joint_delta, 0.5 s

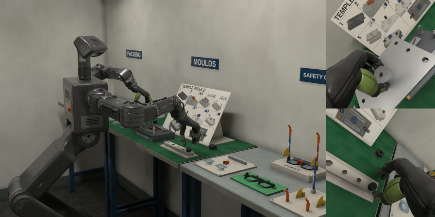R joints 90 86 -91 125 68 -58 37, 426 -342 69, 0 -1 -100, 99 13 0, 38, tips 15 21 124, 24 73 125, 7 73 125, -10 40 66, -21 39 60. L joints 107 59 -92 139 71 -80 73, 383 164 139, -1 0 -100, -99 17 1, 41, tips 16 -21 124, 22 -76 126, 4 -77 125, -12 -69 122, -28 -71 110. Torso joints 311. Base. Camera -385 -1927 600, 38 90 -20, 92 -39 -1

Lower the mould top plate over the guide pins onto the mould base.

R499502499501499503500501t500501500i500500500m500500500r500500499l500500500 L493455502492490491532485t504459483i498528492m501516495r500500500l500500500 T501
